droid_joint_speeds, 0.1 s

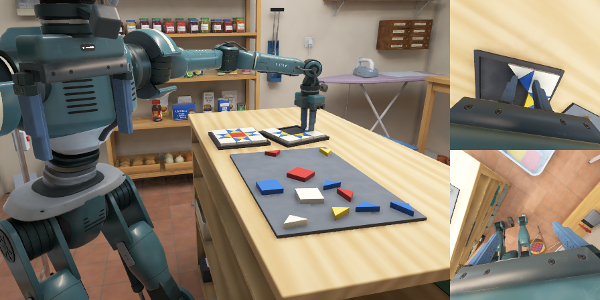R joints 129 55 -102 118 -61 98 -117, 355 -217 253, 0 0 -100, 0 -100 0, 110. L joints 77 88 -86 55 -85 82 27, 321 715 36, 0 0 -100, 86 -50 0, 31. Torso joints 405. Base. Camera 725 -475 376, -51 79 -33, 84 54 -2

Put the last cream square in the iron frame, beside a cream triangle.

[0.00, 0.00, 0.00, 0.00, 0.00, 0.00, 0.00, 0.00, 0.12, 0.09, 0.14, 0.38, -0.17, 0.21, 0.30, 0.45, 0.000, 0.000, 0.000, 0.00]
